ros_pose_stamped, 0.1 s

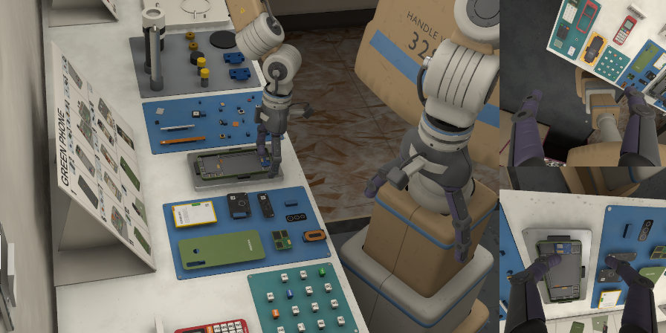R 161 -329 46, 16 7 -99, 50 85 14, 68, tips 0 -41 144, 0 43 145. L 386 136 416, 0 0 -100, 0 -100 0, 126, tips 0 75 146, 0 -74 147. Base. Camera 1002 404 1096, -53 -49 -69, -72 69 6
right_pose: {position: {x: 0.1614, y: -0.3294, z: 0.0460}, orientation: {x: 0.265, y: 0.960, z: 0.055, w: 0.066}}
right_gripper: {position: 0.0675}
right_thumb: {thumb_x: 0.0000, thumb_y: -0.0415, thumb_z: 0.1438}
right_index: {index_x: 0.0000, index_y: 0.0427, index_z: 0.1449}
left_pose: {position: {x: 0.3862, y: 0.1362, z: 0.4162}, orientation: {x: -1.000, y: 0.000, z: 0.001, w: 0.001}}
left_gripper: {position: 0.1261}
left_thumb: {thumb_x: 0.0000, thumb_y: 0.0746, thumb_z: 0.1460}
left_index: {index_x: 0.0000, index_y: -0.0740, index_z: 0.1466}
base: {forward: 0.0000, left: 0.0000, turn_left: 0.000}

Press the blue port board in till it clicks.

right_pose: {position: {x: 0.1710, y: -0.3184, z: 0.0517}, orientation: {x: 0.260, y: 0.961, z: 0.092, w: 0.035}}
right_gripper: {position: 0.0689}
right_thumb: {thumb_x: 0.0000, thumb_y: -0.0422, thumb_z: 0.1441}
right_index: {index_x: 0.0000, index_y: 0.0433, index_z: 0.1456}
left_pose: {position: {x: 0.3859, y: 0.1361, z: 0.4164}, orientation: {x: -1.000, y: 0.000, z: 0.001, w: 0.001}}
base: {forward: 0.0001, left: 0.0001, turn_left: 0.000}
